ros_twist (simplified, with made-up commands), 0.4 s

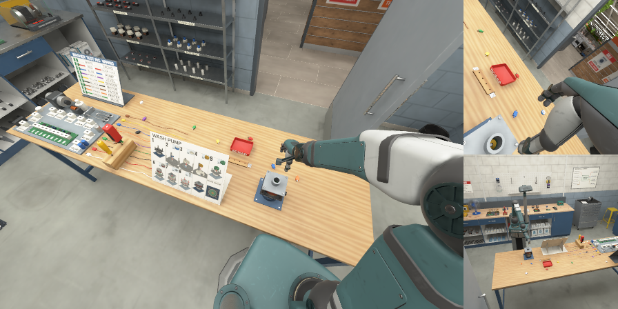R 442 254 307, 0 0 -100, 85 53 0, 77, tips 15 1 124, 23 94 126, 6 93 125. Base. Head 35 56. Camera -2 214 915, 46 32 -83, 57 -82 0

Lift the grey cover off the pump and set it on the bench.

twist: {linear: {x: -0.034, y: -0.010, z: -0.132}, angular: {x: 0.00, y: 0.00, z: 0.02}}
gripper: {position: 0.056}
thumb: {thumb_x: 0.003, thumb_y: 0.037, thumb_z: 0.000}
index: {index_x: 0.000, index_y: -0.020, index_z: 0.003}
middle: {middle_x: 0.000, middle_y: -0.018, middle_z: 0.000}
cmd_vel: {linear: {x: 0.000, y: 0.000}, angular: {z: -0.002}}
head: {pan: 0.00, tilt: 0.00}
